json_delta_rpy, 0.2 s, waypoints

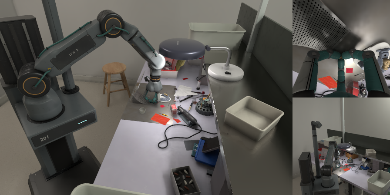R 200 537 1, 0 -7 -100, 60 80 -6, 5, tips 0 -11 132, 9 5 132, -10 5 132. Camera 903 -74 664, -65 52 -56, 62 78 0

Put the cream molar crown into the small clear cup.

{"arm": {"position": {"x": 0.2, "y": 0.1, "z": 3.6}, "rotation": {"roll": -0.3, "pitch": -0.8, "yaw": -1.8}, "grip": 0.00, "thumb": {"thumb_x": 0.0, "thumb_y": 2.5, "thumb_z": -0.9}, "index": {"index_x": -3.8, "index_y": -1.5, "index_z": -2.0}, "middle": {"middle_x": 3.8, "middle_y": -1.6, "middle_z": -2.0}}}
